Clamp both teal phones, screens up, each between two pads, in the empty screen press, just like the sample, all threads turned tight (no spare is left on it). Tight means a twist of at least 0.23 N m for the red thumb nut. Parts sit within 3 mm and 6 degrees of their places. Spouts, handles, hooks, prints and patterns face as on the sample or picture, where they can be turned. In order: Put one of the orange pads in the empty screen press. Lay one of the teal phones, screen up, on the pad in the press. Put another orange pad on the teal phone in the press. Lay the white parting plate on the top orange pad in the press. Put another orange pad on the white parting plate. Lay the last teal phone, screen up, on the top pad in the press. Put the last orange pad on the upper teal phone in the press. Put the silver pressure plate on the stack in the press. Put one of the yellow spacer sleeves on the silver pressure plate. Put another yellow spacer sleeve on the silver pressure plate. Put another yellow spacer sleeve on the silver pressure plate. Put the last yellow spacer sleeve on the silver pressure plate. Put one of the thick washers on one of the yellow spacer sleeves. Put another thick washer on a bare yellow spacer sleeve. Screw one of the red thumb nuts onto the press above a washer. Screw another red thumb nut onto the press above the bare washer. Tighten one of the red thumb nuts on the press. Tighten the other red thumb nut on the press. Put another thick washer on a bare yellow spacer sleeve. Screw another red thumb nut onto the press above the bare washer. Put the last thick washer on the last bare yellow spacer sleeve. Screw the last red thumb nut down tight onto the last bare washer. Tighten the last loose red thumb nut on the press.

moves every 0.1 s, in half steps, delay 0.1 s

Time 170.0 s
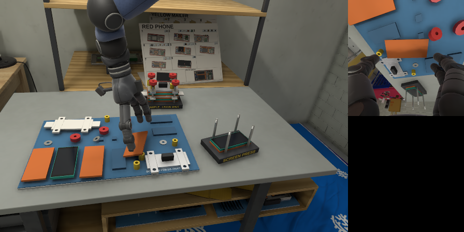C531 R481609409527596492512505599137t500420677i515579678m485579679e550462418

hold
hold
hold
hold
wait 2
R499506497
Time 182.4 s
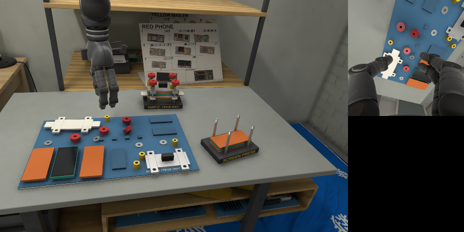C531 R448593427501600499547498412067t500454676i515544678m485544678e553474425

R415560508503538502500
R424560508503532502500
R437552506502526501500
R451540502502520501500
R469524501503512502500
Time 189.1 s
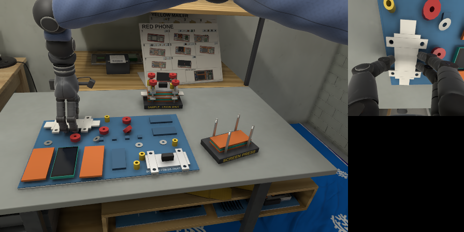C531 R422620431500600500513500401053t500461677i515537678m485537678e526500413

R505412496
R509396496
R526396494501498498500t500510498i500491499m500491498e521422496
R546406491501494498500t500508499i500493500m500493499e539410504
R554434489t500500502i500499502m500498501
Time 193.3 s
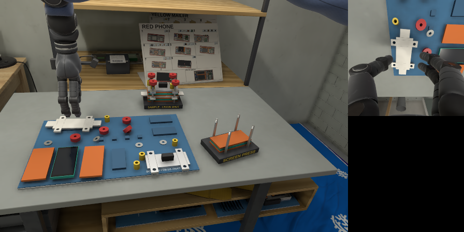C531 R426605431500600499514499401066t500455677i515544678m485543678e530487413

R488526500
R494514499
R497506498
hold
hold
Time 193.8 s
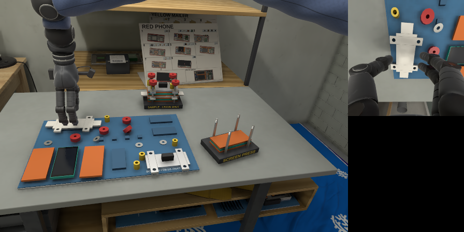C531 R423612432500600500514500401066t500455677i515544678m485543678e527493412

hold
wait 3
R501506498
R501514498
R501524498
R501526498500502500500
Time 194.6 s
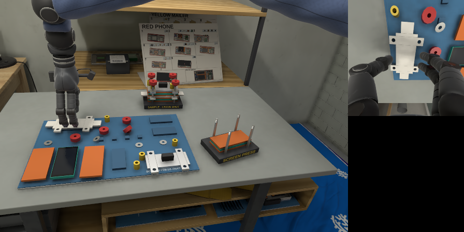C531 R423615432500600500514500401066t500455677i515544678m485543678e527494412

R501526498
R501520498
R502512497
R502508497
hold
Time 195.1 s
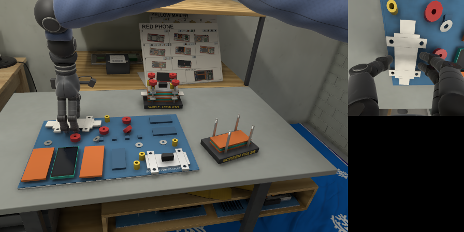C531 R423620432500600500513500401066t500455677i515544678m485543678e526498412

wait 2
Rt500504500i500496500m500496500
Rt500505500i500495500m500495500
Rt500505500i500495500m500495500
Rt500505500i500495500m500495500
Rt500500499i500495500m500495500
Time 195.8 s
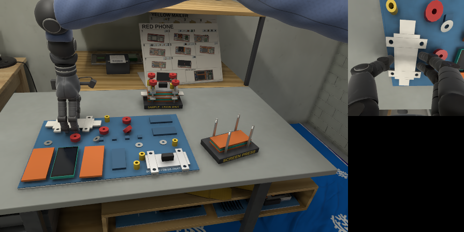C531 R423621432500600500513500401059t500459677i515540678m485539678e526499412

Rt500499500i500494500m500499500
Rt500502500i500499500
Rt500508499i500498499m500497499
Rt500513497i500494498m500492498
Rt500514497i500491498m500490498
hold
Rm500490498
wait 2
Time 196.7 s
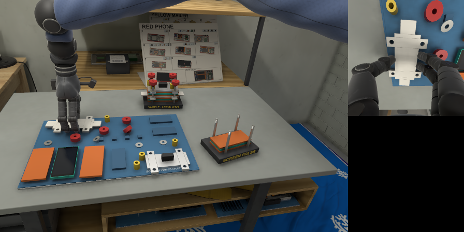C531 R423621432500600500513500401053t500462676i515537678m485537678e526499412

R499492497
R499482497
R499462497e492478489
R502440497e494468490
R505412496e500454491
R509396496
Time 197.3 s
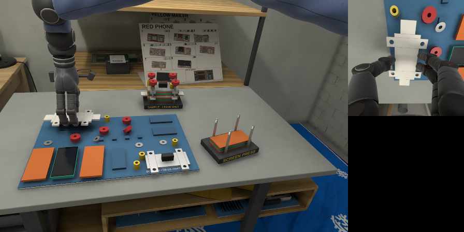C531 R423612432500600500513500401053t500462676i515537678m485537678e527494412

R526394494500498500500
R547402490499494497500
R573424488499494497500
R591448484498494499500
R606474483498494499500e594468553
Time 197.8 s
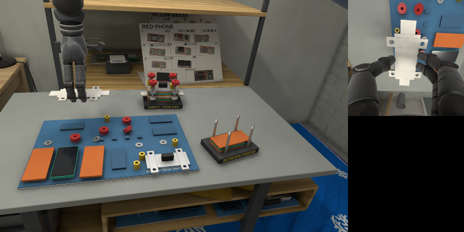C531 R435589431500600501516501401053t500462676i515537678m485537678e539476416

R611488482498492499500e595472548
R612496480499492497500
R609498481499492497500
R609500481498492499500
R611498482498490499500
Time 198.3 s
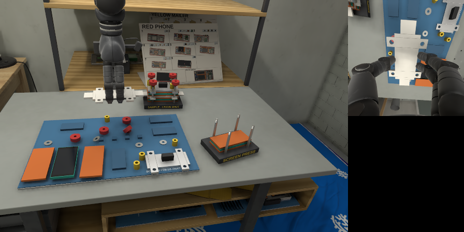C531 R463587426500600501523501403053t500462676i515537678m485537678e565468429

R611498482498490499500
R609498481499490497500e589492525
R609498481499492497500e591492521
R609498481499492497500e593494518
R611500482497492498500e596500517
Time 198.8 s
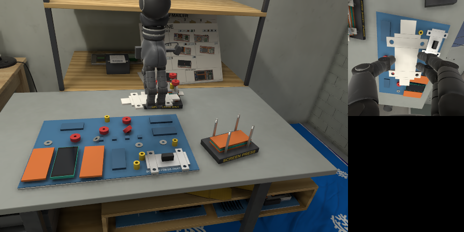C531 R492587422499600501531501405053t500462676i515537678m485537678e592465437

R608498482498490499500
R608496482499492497500
R611500482499492497500
R608502482499492497500e603506505
R608504482499492497500e600510501
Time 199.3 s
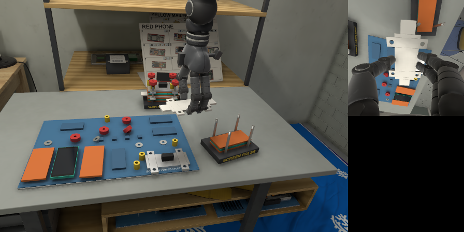C531 R521587418499600501538501408053t500462676i515537678m485537678e619465440

R602508481499494497500e598514500
R594510484498496499500e589522497
R578510487499496497500e577520497
R561508488e561516497
R539504492501498498500
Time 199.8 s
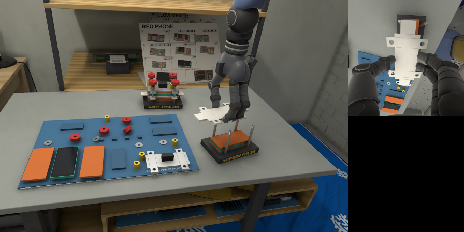C531 R546590414500600500543500410053t500462676i515537678m485537678e643468439

R522500494
R510498494
R504498497
R501496498498500499500
hold
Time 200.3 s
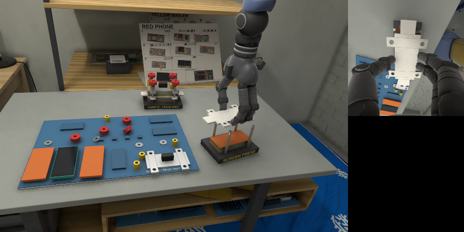C531 R550591414500600500543500410053t500462676i515537678m485537678e648470439

R499496497
hold
hold
R509502500
R518510505
R526518510
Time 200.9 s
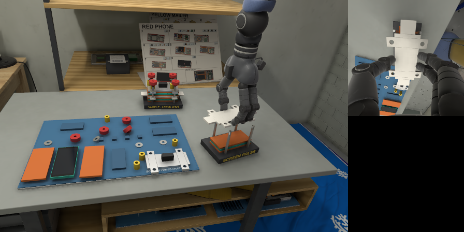C531 R552592414501600500543499410053t500462676i515537678m485537678e649470439

R528520511
R521518507
R508512502
R501506498
hold
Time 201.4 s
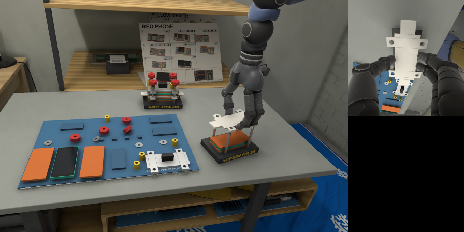C531 R556597416500600499544499410053t500462676i515537678m485537678e655475439

hold
hold
R499498497
R499502497502498501500
R499506497e503502499
R501506498
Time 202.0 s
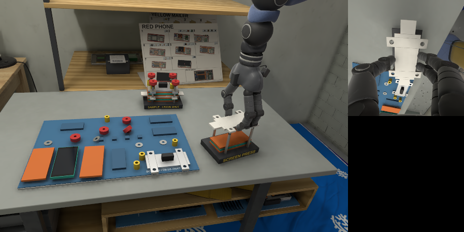C531 R556598416500600500544500410053t500462676i515537678m485537678e655476439

R501506498
R499506497
R499508497
R499508497
R499508497
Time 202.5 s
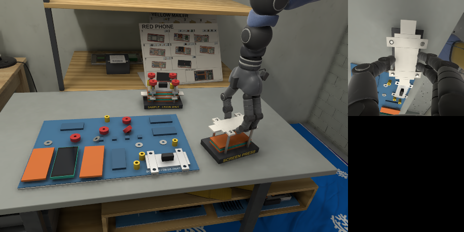C531 R556601417500600500544500410053t500462676i515537678m485537678e654476439

R499506497
R499506497
R500508496
R500508496
R499508497
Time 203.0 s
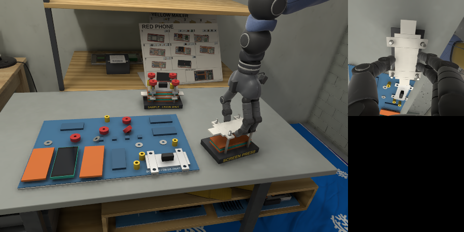C531 R556604417500600500544500410053t500462676i515537678m485537678e653478440

R499506497
R499506497
R499508497
R499508497
R499508497
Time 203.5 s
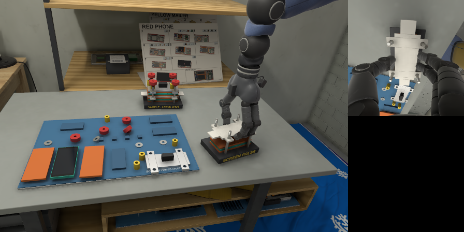C531 R556606417500600500544500410053t500462676i515537678m485537678e653480441

R501506498
R501506498
R499506497
R499508497
R499508497
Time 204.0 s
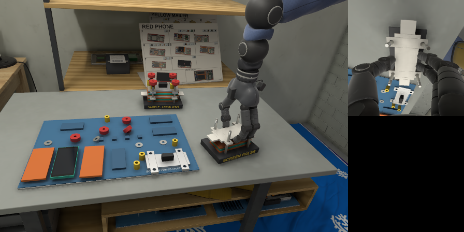C531 R556609417500600500544500410053t500462676i515537678m485537678e652482442

R501508498
R500508496e497504501
R500508496
R499506497
R499506497
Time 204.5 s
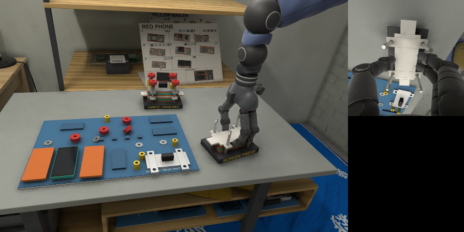C531 R557612416500600500544500410053t500462676i515537678m485537678e651482442

R499506497
hold
R498500499
hold
hold
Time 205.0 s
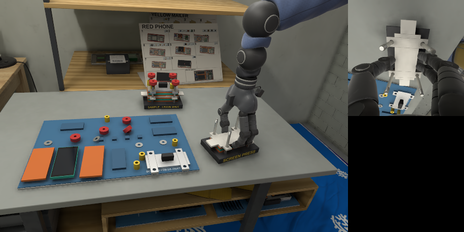C531 R556614417500600500544500410053t500462676i515537678m485537678e651484443

Rt500509499i500493499m500492499
R499496497t500503500i500498500m500497500
R499494497t500499500i500501500m500501500
R499492497t500498500i500502500m500502500
R499484497t500497500i500503500m500503500
R499472497t500496500i500504500m500504500
R500444496t500489500i500511500m500511500
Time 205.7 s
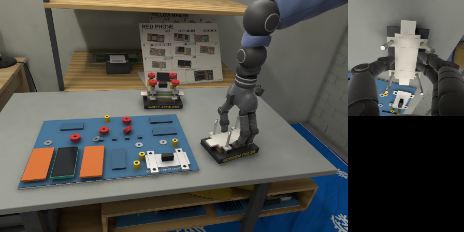C531 R556613417500600500544500410058t500459677i515539678m485539678e651483442

R500416496t500482500i500519500m500519500e521458482
R490398494t500476500i500524500m500524500e512444479
R472396489t500474500i500527500m500527500e496442482
R439424482499502497500t500480499i500522499m500522499e450452495
R411456475t500486499e408464506
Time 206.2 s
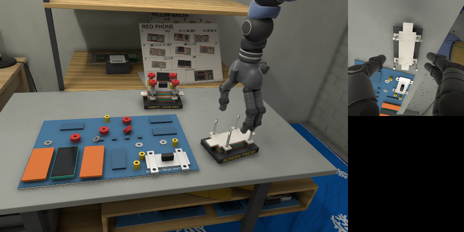C531 R554592416499600501544501410111t500432677i515566679m485566679e653471438

R391484469498502499500t500492499e385476509
R387494469500504500500i500502500e383484508
R391498469502506501500t500499500e383492504
R392498467t500501500e390496500
R390496466499504502500e390498496
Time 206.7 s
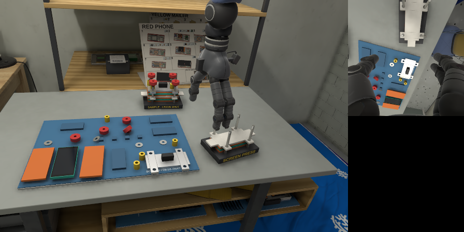C531 R528587409501600500541500409139t500418676i515580678m485579678e624464439

R390496468499506502500e393498491
R387498469501506503500
R389500470501506503500
R390498468501506503500
R391498469500506500500e397506475
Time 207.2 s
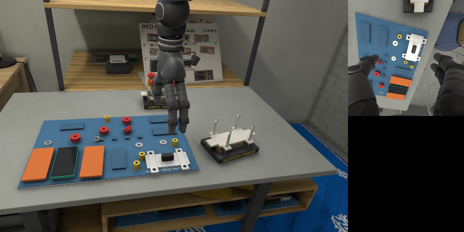C531 R499587402501600500537500407138t500419676i515580678m485579678e593463436

R391496469500506500500e398502469
R390498468501506503500e401508468
R392498467501506503500
R391500469501506503500
R391506469501508503500
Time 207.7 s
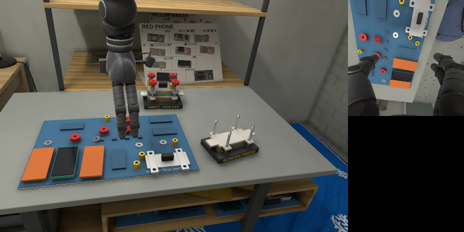C531 R470587394501600500532499405138t500419676i515580678m485579678e566464428

R391516469502506501500e402528454
R395526471502506501500e404530451
R397536470501506503500e406536450
R404548472501506503500
R409556474
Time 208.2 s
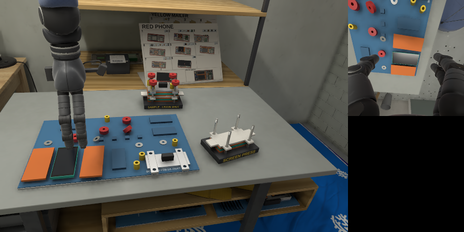C531 R441593387501600499526499403138t500419676i515580678m485579678e540471415

R415562476501504503500
R422562479503504504500
R438554484503504502500
R451542484
R469526490
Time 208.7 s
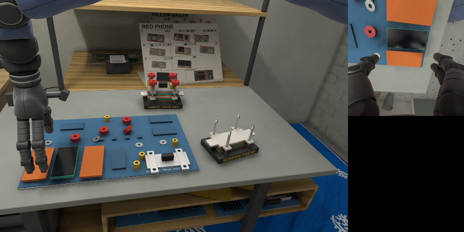C531 R420608382501600500522500402138t500419676i515580678m485579678e520485403

R482516495
R494506499
hold
R501498498
hold
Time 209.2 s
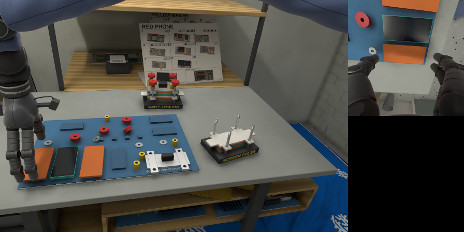C531 R415613381501600500522500402138t500419676i515580678m485579678e516489399

hold
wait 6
R500510500500502500500
R497522501
R498530499
R499530497
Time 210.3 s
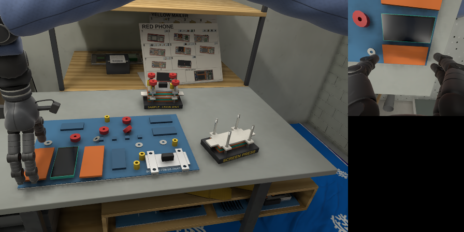C531 R415616381500600500521500402138t500419676i515580678m485579678e516490399

R501524498
R501514498
R501504498
hold
hold
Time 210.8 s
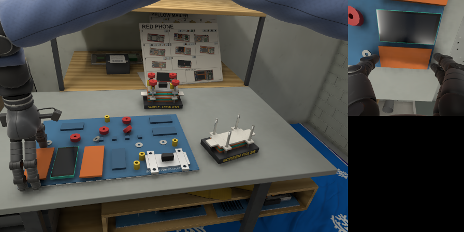C531 R415621381500600500521500402138t500419676i515580678m485579678e515494399

Rt500504500i500496500m500495500
Rt500505500i500495500
Ri500495500m500495500
Rt500503500i500495500m500495500
Rt500502500i500495500m500494500
Rt500501500i500495500m500499500
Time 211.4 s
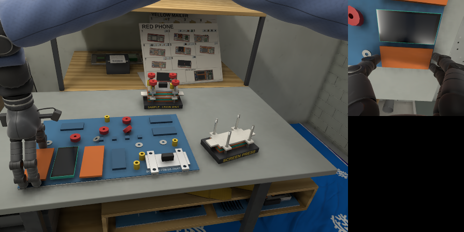C531 R415621381500600500521500402126t500424676i515573678m485573678e515494400

Rt500498500i500499500
Rt500505502i500497501m500496501
Rt500511502i500494501m500491501
Rt500515502i500491501m500489501
Rt500513502i500491501
Rt500514501i500490501m500488501
hold
Ri500490501
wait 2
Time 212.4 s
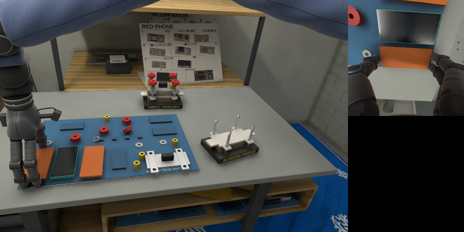C531 R415621381500600501521501402123t500425676i515570678m485570678e515494400

R501492498e499498497
R501482498e500488496
R501460498
R501436498
R504412497
R512396500500504500500
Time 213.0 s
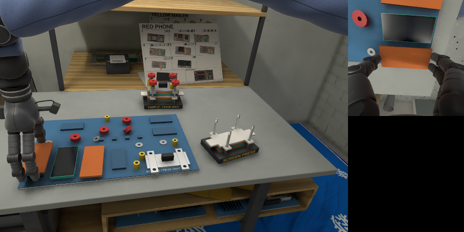C531 R415614381500600501521500402123t500425676i515570678m485570678e516489399

R531396506498510499500
R552404513498516499500e551438528
R576428520500522500500e566428534
R597454524500524500500e577444547
R609478526498526499500e585472561
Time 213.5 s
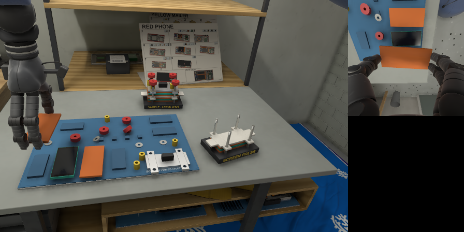C531 R425590384499600501510501401123t500425676i515570678m485570678e528471405

R612492528498528499500e588494568
R611500527499530497500e588502565
R611500527499530497500e588504560
R609498526499532497500e591506558
R611498527498534499500e595508555
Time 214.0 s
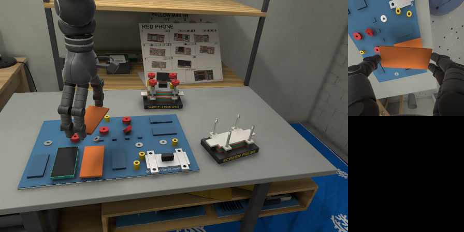C531 R453587391499600501485501401123t500425676i515570678m485570678e553466422

R609498526498534499500
R609498526499534497500e594490536
R609500526499534497500e593472522
R610498525499534497500e599478523
R612496526499532497500e605498529
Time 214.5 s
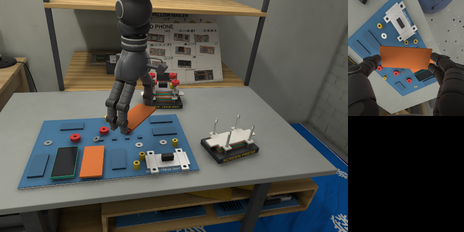C531 R482587399499600500455500411123t500425676i515570678m485570678e579464433

R611498527499532497500e607510530
R608498528500532500500e610512525
R609498526501532498500e612512521
R609498526499532497500e612516517
R607498525499530497500e615516511
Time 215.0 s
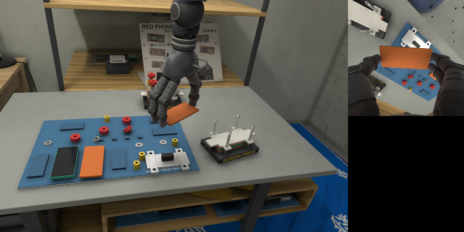C531 R512587406499600500431500428123t500425676i515570678m485570678e609464439

R607502525501528498500e615518507
R609504526501526498500e618520502
R605508524499524497500e613526499
R596510521498520499500e606532495
R579510519501516498500e590530495
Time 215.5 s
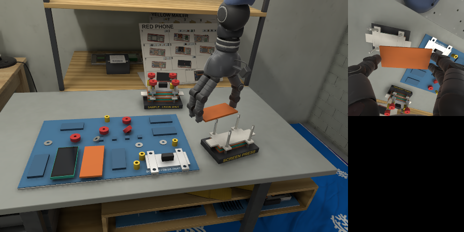C531 R540588413500600500415500447123t500425676i515570678m485570678e639469440

R561508513501512498500e570522493
R539506508501508498500e547514494
R523502504
R511500501
hold
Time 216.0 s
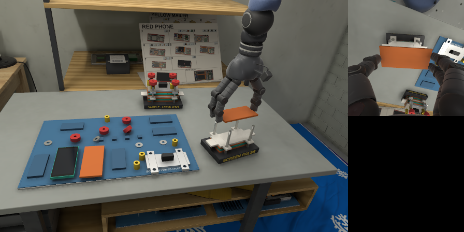C531 R555591417500600500410500456123t500425676i515570678m485570678e656474438

hold
R500496496
hold
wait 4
R497496496
hold
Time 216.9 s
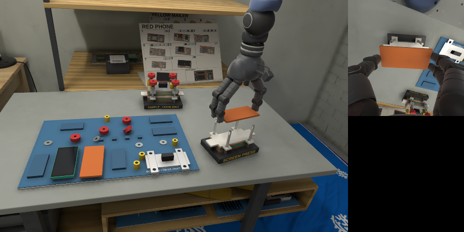C531 R556591417500600500410500456123t500425676i515570678m485570678e656474438

hold
hold
R499510497500502500500
R497524496
R497542496
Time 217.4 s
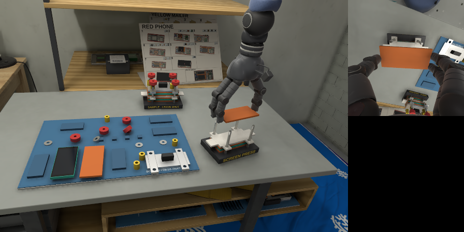C531 R555592417500600500410500456123t500425676i515570678m485570678e656474438

R497552496
R499556497e493532512
R501554498e494528510
R501542498
R499530497
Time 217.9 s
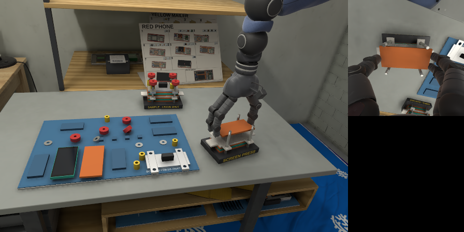C531 R555606417501600500410500457123t500425676i515570678m485570678e652481442

R499518497
R499512497
hold
hold
hold
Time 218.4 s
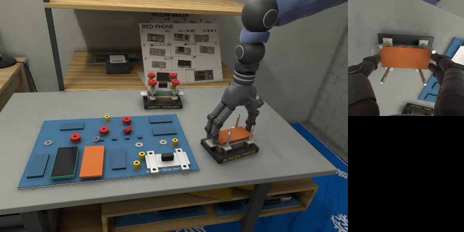C531 R555611417500600500410500457123t500425676i515570678m485570678e651484443

Rt500510502i500493501m500491501
Rt500503501i500498501m500497501
Rt500499500i500501500m500501500
Rt500498500i500502500m500502500
Rt500497500i500503500m500503500
Rt500496500i500505500m500505500
Rt500498500i500507500m500505500
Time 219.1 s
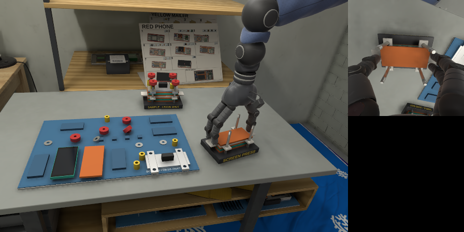C531 R555611417500600500410500457129t500421676i515573678m485573678e651484443

hold
Rt500501500i500502500m500502500
hold
Ri500499500
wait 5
R499484497
R499466497
R499436497e517470486
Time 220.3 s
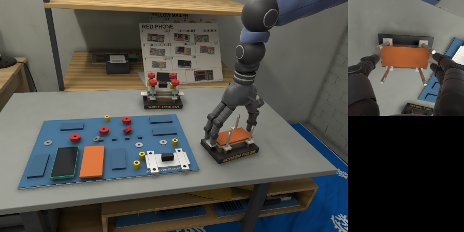C531 R555610417500600500410500457135t500421676i515577678m485578678e651484443

R496414495e519456483
R476404489e502446485
R451410484
R421442477499492497500
R399474471499482497500e397470509
